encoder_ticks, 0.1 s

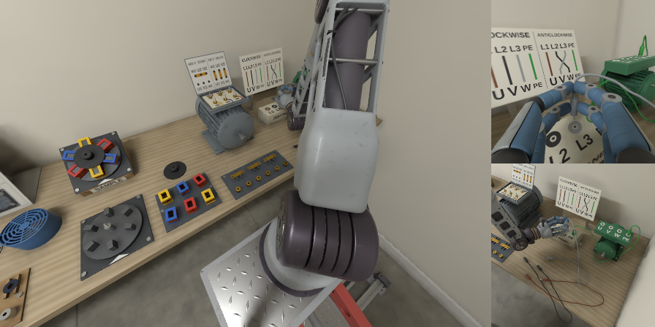R joints 44 47 122 -16 -76 95, 840 -433 126, 87 -48 -5, -49 -87 -4, 0, tips 19 -5 147, 18 8 147, -18 13 146, -18 -10 146. Torso joints 359. Base. Camera 294 148 525, 53 -35 -78, -55 -84 0
2550,2577,3439,1870,1182,3134,0,19,-5,147,18,8,147,-18,13,146,-18,-10,146,359,0,0,2048

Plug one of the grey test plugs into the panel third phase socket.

2554,2608,3425,1862,1123,3097,0,19,7,141,18,-10,139,-18,-2,140,-18,3,139,359,0,0,2048
